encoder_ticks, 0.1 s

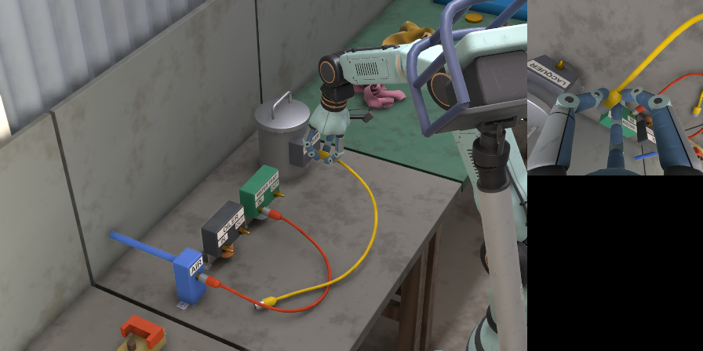R joints 19 8 95 9 56 -121, 488 -141 179, 17 0 -98, -15 99 -3, 17, tips 0 -18 146, 14 10 145, -11 10 145. Torso joints 86. Base. Camera -289 1318 1347, 44 -67 -60, -86 -51 -5
2264,2136,3127,2148,2685,671,17,0,-18,146,14,10,145,-11,10,145,86,0,0,2048

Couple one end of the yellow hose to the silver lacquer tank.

2320,2192,3129,2173,2639,600,23,0,12,127,-19,-11,117,21,-12,116,86,0,0,2048
